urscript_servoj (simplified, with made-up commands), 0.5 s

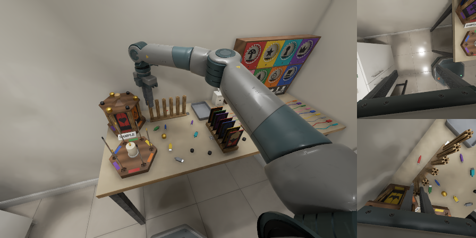R joints 99 9 -95 62 -81 91 -68, 728 -26 121, 0 -1 -100, -86 -51 0, 19. L joints -7 118 19 101 119 -94 18, 458 536 295, 0 0 -100, 0 -100 0, 128. Torso joints 595. Base. Head -16 42. Camera 136 -21 526, 71 -21 -67, -27 -96 0
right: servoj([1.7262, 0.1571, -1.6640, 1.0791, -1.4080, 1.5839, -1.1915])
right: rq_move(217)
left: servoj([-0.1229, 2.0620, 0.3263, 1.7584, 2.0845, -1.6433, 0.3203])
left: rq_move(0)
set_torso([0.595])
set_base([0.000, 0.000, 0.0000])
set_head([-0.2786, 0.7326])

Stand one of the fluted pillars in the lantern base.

right: servoj([1.8624, 0.1166, -1.6325, 0.9625, -1.3213, 1.7134, -1.2530])
right: rq_move(255)
set_base([0.000, 0.000, 0.0005])
